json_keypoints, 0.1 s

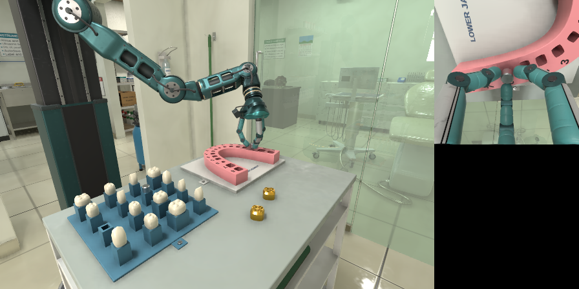R 506 322 64, 0 0 -100, -78 63 0, 21, tips 0 -18 152, 18 10 153, -16 9 153. Base. Camera 875 -359 321, -58 75 -32, 79 61 -2
{"arm": {"points": [506.7, 321.7, 184.4, 522.4, 309.0, 64.3, 490.3, 335.0, 64.4], "thumb": [0.0, -18.0, 152.4], "index": [17.5, 10.1, 153.3], "middle": [-16.2, 9.4, 152.6]}, "base": [0.0, 0.0, 0.000]}

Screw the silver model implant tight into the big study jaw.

{"arm": {"points": [507.6, 320.3, 184.3, 528.5, 316.8, 64.2, 485.9, 324.0, 64.4], "thumb": [0.0, -19.0, 152.4], "index": [17.7, 10.4, 153.3], "middle": [-16.6, 9.7, 152.7]}}
